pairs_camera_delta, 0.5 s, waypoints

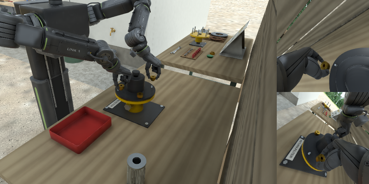R -75 -28 847, -4 85 52, 72 -34 61, 11, tips 13 22 104, 14 55 105, 6 37 53, -9 36 47, -18 35 43. L 70 -72 931, -4 86 51, -99 -12 12, 12, tips 13 -23 104, 12 -57 105, 6 -38 52, -9 -35 47, -18 -35 43. Base. Camera 572, 4 -86 -51

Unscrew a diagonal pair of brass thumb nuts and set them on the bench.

R: position x=+45 y=+82 z=-71 rotation rx=-0.8 ry=+11.9 rz=+6.7 grip=-11 thumb thumb_x=+1 thumb_y=+15 thumb_z=-4 index index_x=+2 index_y=-17 index_z=-5 middle middle_x=+0 middle_y=+0 middle_z=+0 ring ring_x=+0 ring_y=-1 ring_z=+1 little little_x=+0 little_y=+0 little_z=+0 | L: position x=+21 y=+0 z=+80 rotation rx=-1.3 ry=+29.1 rz=+17.4 grip=-12 thumb thumb_x=+0 thumb_y=-15 thumb_z=-5 index index_x=+3 index_y=+15 index_z=-5 middle middle_x=+0 middle_y=+0 middle_z=+0 ring ring_x=+0 ring_y=+0 ring_z=+0 little little_x=+0 little_y=+0 little_z=+0 | base forward=+0 left=+0 turn_left=+0.0
